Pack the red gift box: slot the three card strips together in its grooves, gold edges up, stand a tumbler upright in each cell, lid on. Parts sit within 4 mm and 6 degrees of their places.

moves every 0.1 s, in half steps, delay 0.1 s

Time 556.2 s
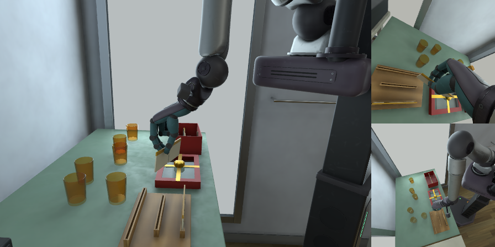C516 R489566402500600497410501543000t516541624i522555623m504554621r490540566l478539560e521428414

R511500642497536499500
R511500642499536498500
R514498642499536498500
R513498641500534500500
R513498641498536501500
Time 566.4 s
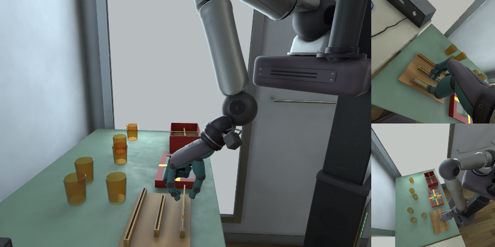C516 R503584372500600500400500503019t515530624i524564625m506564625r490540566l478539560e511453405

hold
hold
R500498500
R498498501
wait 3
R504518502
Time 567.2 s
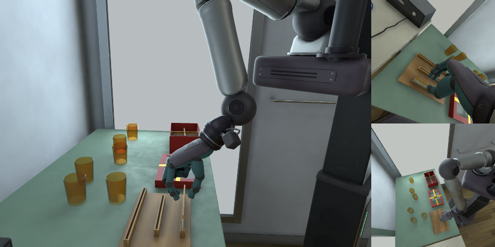C516 R502584372500600500400500503019t515530624i524564625m506564625r490540566l478539560e511453405

R504538502
R504550502500498500500
R502546503
R502530503
hold
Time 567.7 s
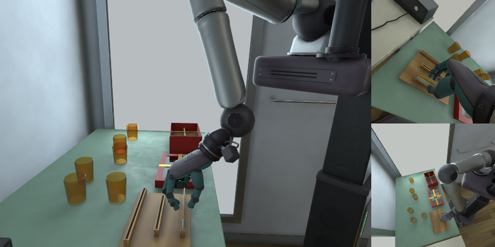C516 R502593372500600500400500502019t515530624i524564625m506564625r490540566l478539560e509461404

R503504501
hold
hold
Rt500506500i498495498m499494497
Rt501507500i498494498
Rt501507499i498494498m499494497
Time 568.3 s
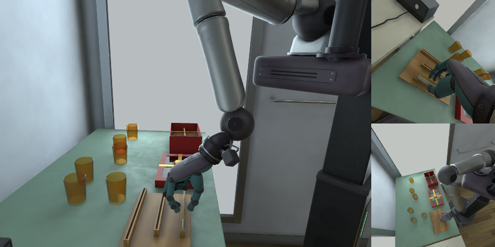C516 R503593372500600500400500502010t515534624i522560624m505559623r490540566l478539560e509462404

Rt501509498i499495498m499494497
Rt501509498i499495498m499495497
Rt501508499i499495499m500495498
Rt501508499m500495498
Rt501509498i500495499
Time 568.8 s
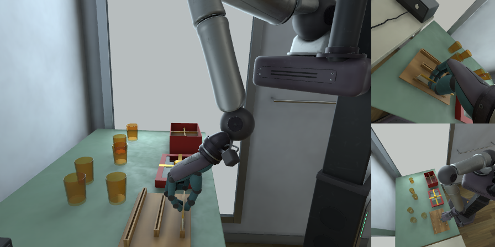C516 R503593372500600500400500502000t516540624i521555623m504555621r490540566l478539560e509462404

Rt501510497i500494498m500494497
hold
hold
R501474502
R501444502500502500500
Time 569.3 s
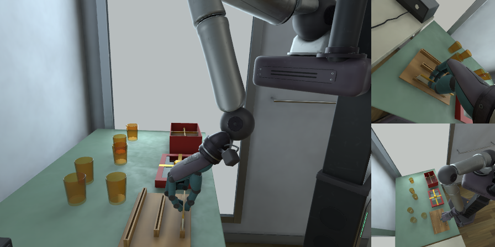C516 R502591372500600500400500502000t516541624i521554623m504554620r490540566l478539560e509461404

R501406502498512501500
R503386505497522499500
R503384527497532499500
R501400554499538498500
R499430588499542498500
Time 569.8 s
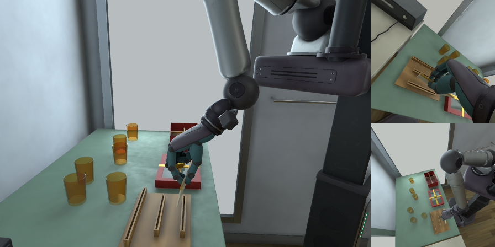C516 R502571376500600499402500518000t516540624i521554623m504553620r490540566l478539560e514440410

R497458613499544498500
R495482628499542498500
R495494635497542499500
R497498639497540499500e502488586
R497498639497540499500e507488587
